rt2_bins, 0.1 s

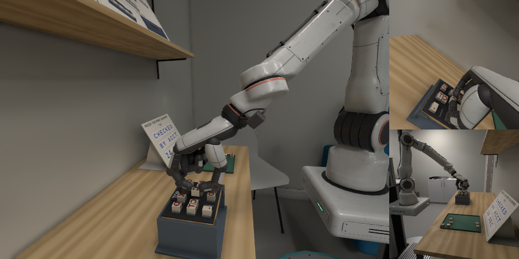R 526 267 121, 6 1 -100, 100 0 6, 4, tips 25 48 155, 25 83 157, 9 64 89, -14 60 80, -31 59 72. Base. Camera 418 679 379, 24 -94 -24, -97 -24 -3

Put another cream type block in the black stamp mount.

0 128 128 128 128 126 126 255 128 128 128 128 128 128 128 128 128 128 128 128 128 128 128 128 128 128
